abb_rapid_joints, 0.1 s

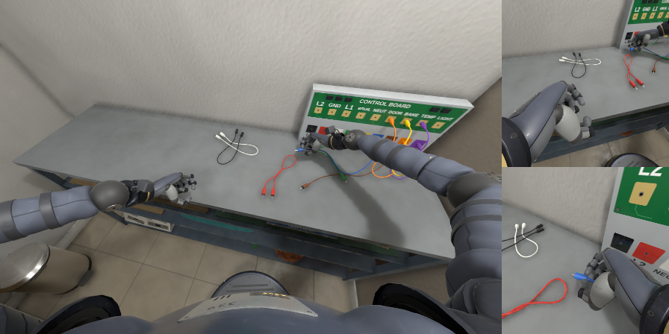R joints 65 51 -85 71 112 -27 6, 648 -251 41, -3 57 -82, 100 6 0, 2, tips 18 35 107, 18 59 108, 6 45 63, -10 42 56, -22 42 51. L joints 74 78 -105 128 51 -20 69, 411 182 90, -10 -57 -82, -98 18 0, 13, tips 17 -27 107, 17 -67 107, 7 -44 74, -10 -40 66, -22 -39 60. Torso joints 751. Base. Head -2 52. Camera 126 -3 596, 62 -2 -79, -3 -100 0
T_ROB_R: MoveAbsJ [64.6,51.0,-85.0,71.3,112.4,-27.3,6.3], vmax, fine, tool0;
T_ROB_R: g_MoveTo 1.8;
T_ROB_R: Set_thumb [17.6,35.5,106.8];
T_ROB_R: Set_index [18.2,59.3,107.7];
T_ROB_R: Set_middle [6.3,45.3,63.1];
T_ROB_R: Set_ring [-9.7,42.3,56.0];
T_ROB_R: Set_little [-21.8,42.2,51.4];
T_ROB_L: MoveAbsJ [73.7,78.5,-104.9,128.2,51.2,-20.1,69.0], vmax, fine, tool0;
T_ROB_L: g_MoveTo 13.0;
T_ROB_L: Set_thumb [16.8,-27.3,106.7];
T_ROB_L: Set_index [17.3,-67.1,107.2];
T_ROB_L: Set_middle [6.5,-43.6,74.0];
T_ROB_L: Set_ring [-10.0,-40.2,66.2];
T_ROB_L: Set_little [-21.6,-39.2,59.7];
Set_torso [751.3];
Set_base [0.0,0.0,0.0];
Set_head [-1.9,51.8];

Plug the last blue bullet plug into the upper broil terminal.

T_ROB_R: MoveAbsJ [65.9,54.2,-85.8,74.8,110.8,-27.1,9.6], vmax, fine, tool0;
T_ROB_R: g_MoveTo 0.5;
T_ROB_R: Set_thumb [19.8,54.9,94.1];
T_ROB_R: Set_index [22.3,41.3,95.6];
T_ROB_R: Set_middle [6.3,44.9,63.4];
T_ROB_R: Set_ring [-9.7,42.1,56.1];
T_ROB_R: Set_little [-21.5,41.3,51.9];
T_ROB_L: MoveAbsJ [73.6,78.5,-104.9,128.3,51.0,-20.1,69.1], vmax, fine, tool0;
T_ROB_L: g_MoveTo 13.4;
T_ROB_L: Set_thumb [16.8,-27.4,106.7];
T_ROB_L: Set_index [18.0,-67.4,107.3];
T_ROB_L: Set_middle [6.5,-43.6,74.2];
T_ROB_L: Set_ring [-10.1,-40.4,66.2];
T_ROB_L: Set_little [-21.2,-39.3,59.2];
